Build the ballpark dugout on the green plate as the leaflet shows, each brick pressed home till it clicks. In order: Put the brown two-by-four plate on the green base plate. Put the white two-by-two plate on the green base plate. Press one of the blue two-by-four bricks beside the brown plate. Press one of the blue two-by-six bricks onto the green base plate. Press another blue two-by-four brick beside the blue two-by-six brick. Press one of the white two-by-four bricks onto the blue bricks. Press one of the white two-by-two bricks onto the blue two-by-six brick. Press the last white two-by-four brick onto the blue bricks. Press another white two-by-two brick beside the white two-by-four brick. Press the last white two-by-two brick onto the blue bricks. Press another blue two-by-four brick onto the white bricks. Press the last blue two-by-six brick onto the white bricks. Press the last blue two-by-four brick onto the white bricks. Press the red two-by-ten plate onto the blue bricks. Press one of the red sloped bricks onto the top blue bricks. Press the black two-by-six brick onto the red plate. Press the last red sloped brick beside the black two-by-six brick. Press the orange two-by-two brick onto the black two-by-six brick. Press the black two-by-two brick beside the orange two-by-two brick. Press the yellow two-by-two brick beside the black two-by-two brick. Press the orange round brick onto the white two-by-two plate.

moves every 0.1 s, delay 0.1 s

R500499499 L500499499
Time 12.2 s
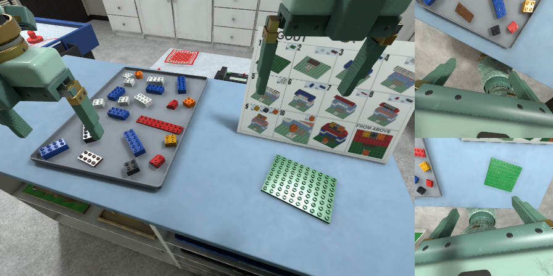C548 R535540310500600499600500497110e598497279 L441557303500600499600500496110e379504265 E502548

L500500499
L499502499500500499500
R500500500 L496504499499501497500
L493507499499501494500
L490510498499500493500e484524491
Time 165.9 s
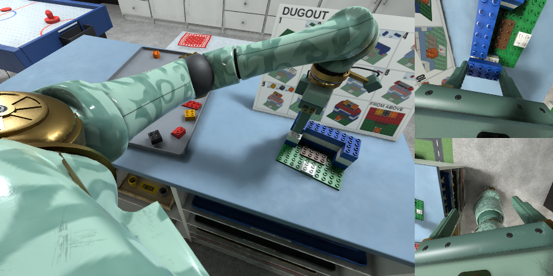C551 R589539201499600500503500400110e596516137 L561593338499600500445500417062e492558340 E550551

L501507499
L500505499
L500504499
L500506500
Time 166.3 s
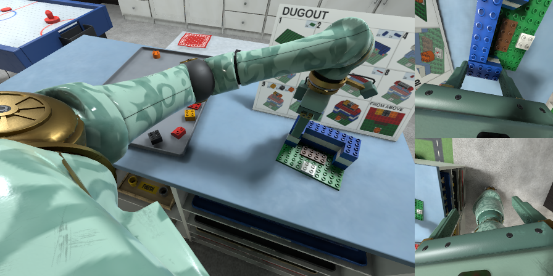C551 R589539201499600500503500400110e596516137 L562596337499600500445500417062e492560339 E550551

L499509500
L499512500
L499514500
L499512500
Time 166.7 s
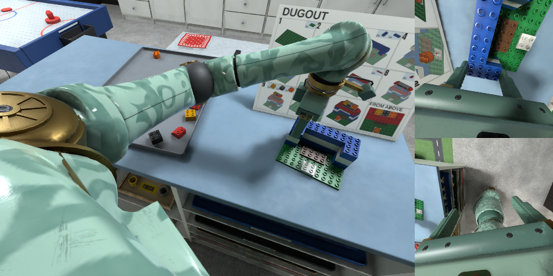C551 R589539202499600500503500400110e596516138 L562597338500600500445500417062e492562339 E550551

hold
hold
L499506500
L499500500500500500510
L500499500
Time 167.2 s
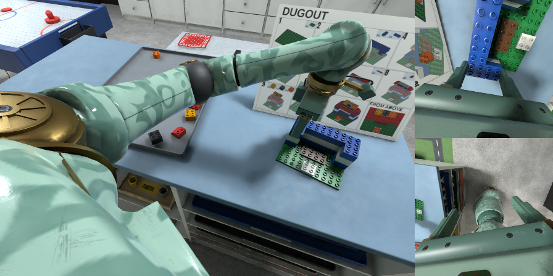C551 R589539201499600500503500400110e596516138 L562597337500600500445500417064e492561339 E550551

L500498499
hold
hold
hold
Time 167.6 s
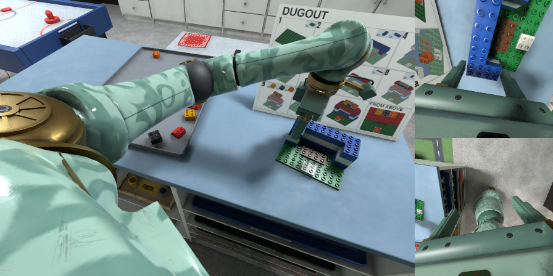C551 R589539201499600500503500400110e596516137 L562597337500600500445500417072e492561339 E550551

L499498500
L499493500
L499487500
L494482503e497490505
L486482506500499500500
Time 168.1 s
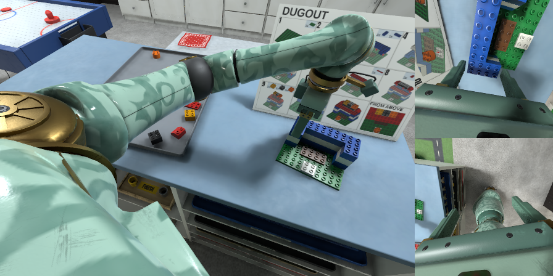C551 R589539201499600500503500400110e596516137 L562594337500600500445500417072e492559340 E550551

L476487511500498500500
L465494517500498500460
L454498522500497500460
L445500525500497501466e447501513
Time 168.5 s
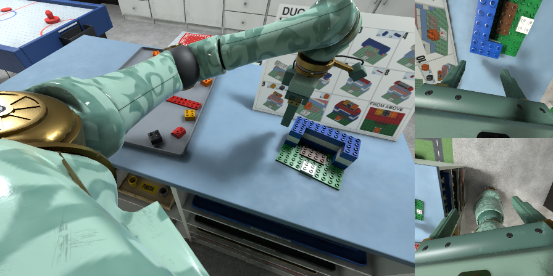C551 R589539201499600500503500400110e596516137 L552589342501600500447500415064e482556346 E550551

L441503527499497501500e443503509
L440506528499497501500e441503505
L439510529500496501500e441503500
L439513529500496501500e442502494
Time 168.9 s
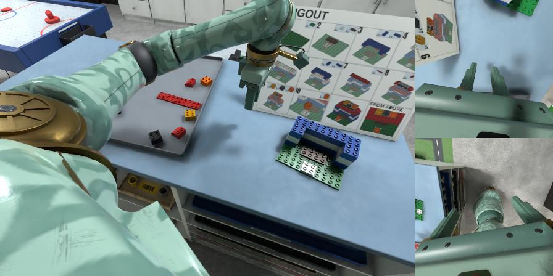C551 R589539201499600500503500400110e596516137 L527590354501600500451500413030e457556350 E550551

L439515528500497501500
L439515528500497501500
L441513528500496500500
L444509526500496500500
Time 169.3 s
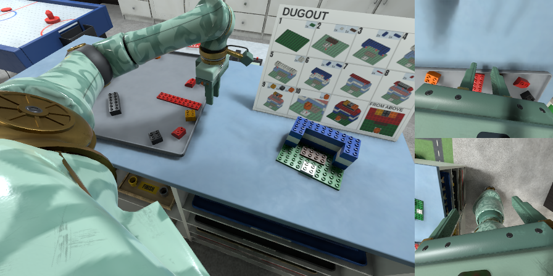C551 R589539202499600500503500400110e596516137 L500597367500600500456500410030e432556346 E550551

L452505522
L462502518501498501500
L474503512
L485504507500499500500
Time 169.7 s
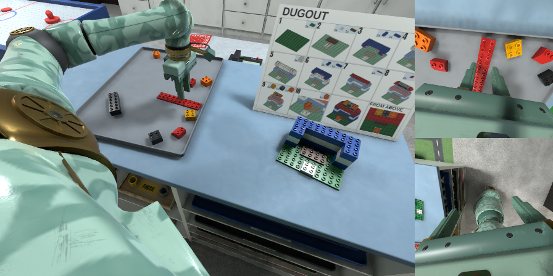C551 R589539202499600500503500400110e596516137 L479600377500600500460500408030e416545341 E550551

L493503503
hold
hold
hold
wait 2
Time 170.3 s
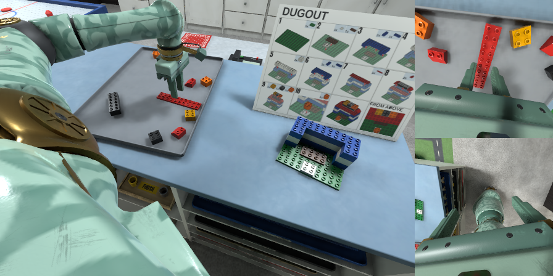C551 R589539202499600500503500400110e596516137 L475601379500600500461500408030e414542340 E550551

hold
L500500499
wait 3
L500501500
L500503500
L499509499
L499514499
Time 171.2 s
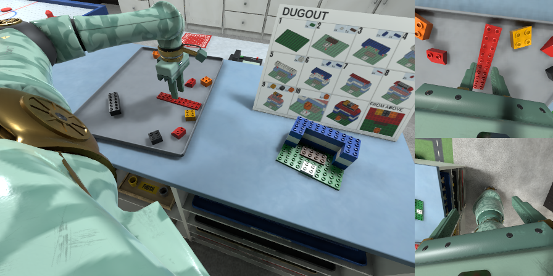C551 R589539202499600500503500400110e596516137 L475602379500600500461500408030e414543340 E550551

L499513500
L500509500
L500505499
L499502500500500500470
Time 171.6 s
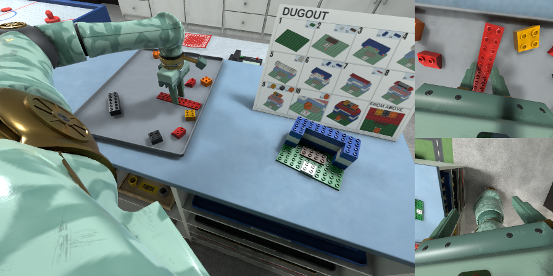C551 R589539202499600500503500400110e596516137 L475608379500600500461500408030e414544340 E550551

hold
L500499500
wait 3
L500499499
L500493499
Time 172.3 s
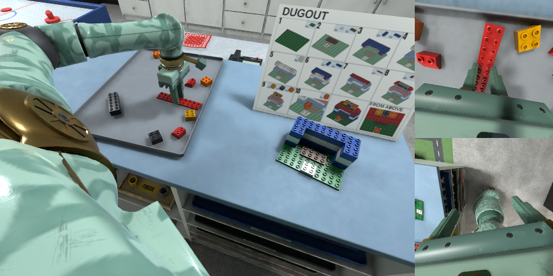C551 R589539202499600500503500400110e596516137 L475608379500600500461500408024e414544340 E550551

L501486499
L506482496
L513481492500501500500
L524487486
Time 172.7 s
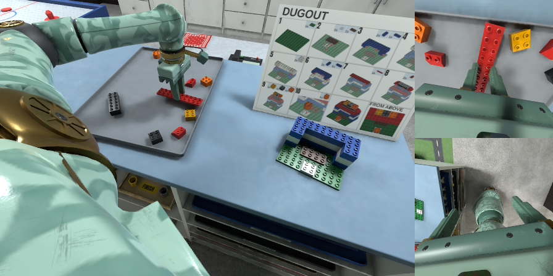C551 R589539202499600500503500400110e596516137 L477602377500600500460500408024e414543340 E550551

L535494481500502500500
L546494475
L553490471500503500500
L557484469500503500500
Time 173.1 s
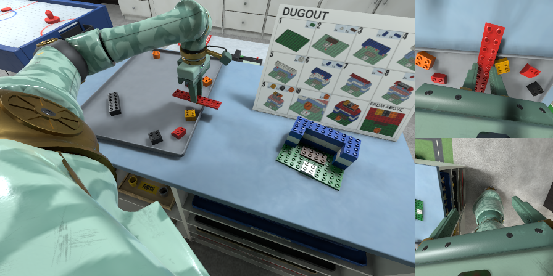C551 R589539202499600500503500400110e596516137 L494598368500600500458500409024e424553343 E550551

L558480468499503500500
L558479468499503500500
L557482468500503499500
L557488469500503499500
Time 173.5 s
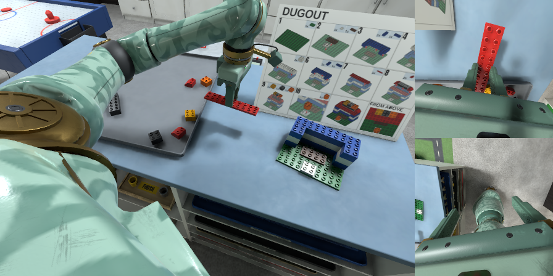C551 R589539202499600500503500400110e596516137 L520589354499600500453500412024e448556349 E550551

L558495468500503499500
L558500468500503499500
L557503468500503499500
L556505469499503499500
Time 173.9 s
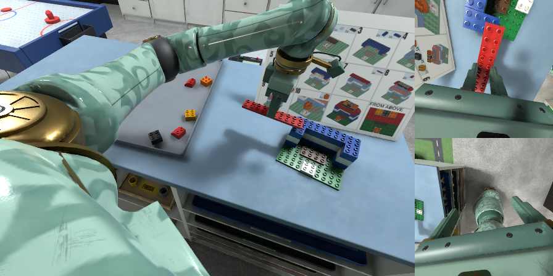C551 R589539202499600500503500400110e596516137 L545588340499600500449500414024e474553349 E550551

L554505470
L546503475500502498500
L536502480e534505478
L524502486500501499500
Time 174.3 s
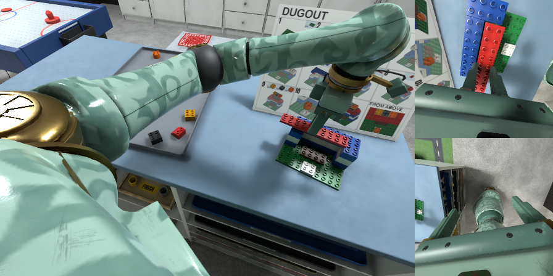C551 R589539202499600500503500400110e596516138 L567589328499600500446500416024e497553339 E550551

L514502492
L506501497
hold
hold
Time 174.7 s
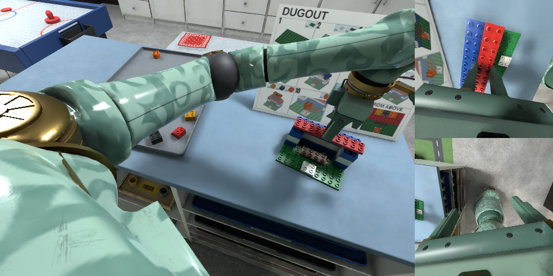C551 R589539202499600500503500400110e596516137 L573590325500600500445500416024e504554334 E550551

hold
hold
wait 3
L499502500500501499500
L500504500
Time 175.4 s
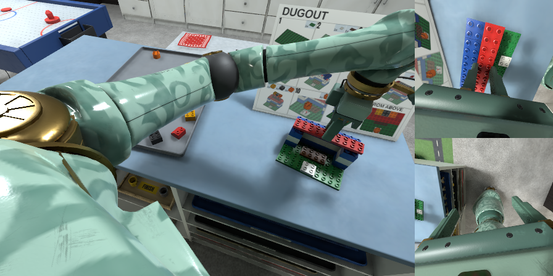C551 R589539202499600500503500400110e596516137 L573590325500600500445500416024e504554334 E550551

L500504500
L500503500
L499503500
L499504500
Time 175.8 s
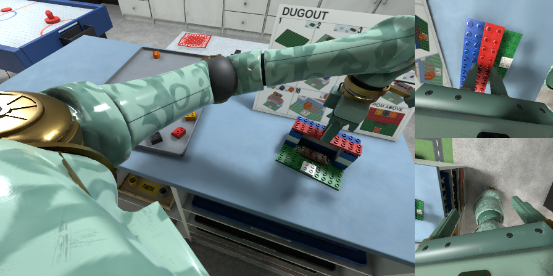C551 R589539201499600500503500400110e596516137 L573592325501600500445500417024e503556334 E550551

L499506500
L500509500
L500512500
L499515500
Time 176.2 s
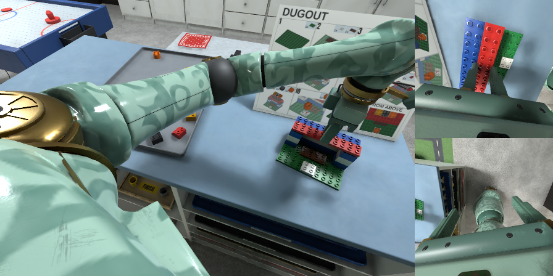C551 R589539202499600500503500400110e596516138 L574593326501600501445501417024e504556334 E550551

hold
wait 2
L499506500
L499500499
L499499499
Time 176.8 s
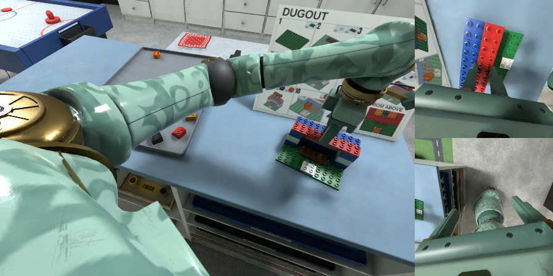C551 R589539202499600500503500400110e596516138 L573593326501600500445501417024e503557334 E550551

L499499499500500501510
L499499499500500501506
hold
hold
